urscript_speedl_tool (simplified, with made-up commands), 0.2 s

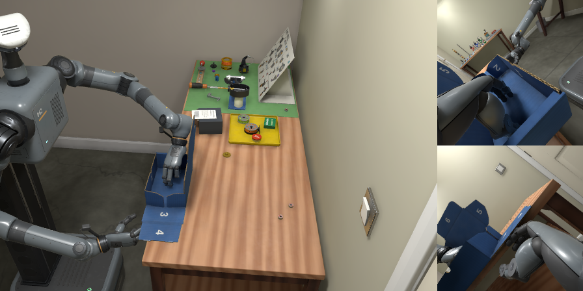R -265 1116 999, 47 -7 88, 88 -4 -47, 40, tips 17 19 123, 26 76 125, 6 76 124, -13 40 66. L -160 1074 1195, 1 100 -1, 24 1 97, 62, tips 17 -7 124, 27 -86 125, 6 -86 125, -13 -41 66. Base. Camera 1893, 2 61 80, 100 -3 0

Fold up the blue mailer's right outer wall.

right: speedl(in_tool([0.096, 0.029, 0.024, -0.12, -0.14, -0.15]), a=5)
right: rq_move(177)
right: set_thumb([0.005, 0.065, -0.010])
right: set_index([-0.005, -0.027, -0.005])
right: set_middle([0.000, -0.027, -0.010])
right: set_ring([0.000, 0.000, -0.003])
left: speedl(in_tool([0.002, 0.000, -0.002, 0.00, 0.00, 0.00]), a=5)
left: rq_move(129)
left: set_thumb([0.000, 0.000, 0.000])
left: set_index([0.000, 0.000, 0.000])
left: set_middle([0.000, 0.000, 0.000])
left: set_ring([0.000, 0.000, 0.000])
set_base([0.000, 0.000, 0.00])
